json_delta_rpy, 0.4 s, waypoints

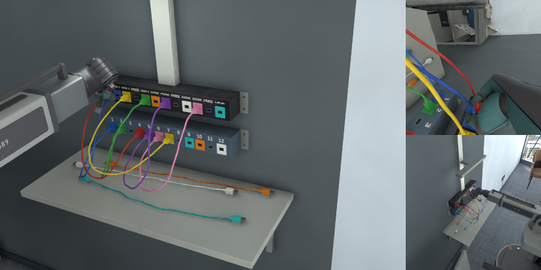R 765 126 270, 75 1 -66, -2 100 0, 0, tips 13 37 122, 17 62 122, 7 33 70, -8 29 63, -17 31 56. Base. Camera -254 -810 820, 76 45 -46, 49 -87 -5

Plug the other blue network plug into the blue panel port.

{"arm": {"position": {"x": 0.6, "y": -0.7, "z": 0.7}, "rotation": {"roll": 1.4, "pitch": 0.9, "yaw": -1.2}, "thumb": {"thumb_x": 4.0, "thumb_y": 13.5, "thumb_z": -5.5}, "index": {"index_x": 1.0, "index_y": -13.5, "index_z": -3.5}, "middle": {"middle_x": 0.0, "middle_y": 0.0, "middle_z": 0.7}, "ring": {"ring_x": -0.3, "ring_y": 0.1, "ring_z": -0.8}, "little": {"little_x": 0.6, "little_y": 0.1, "little_z": 1.1}}}
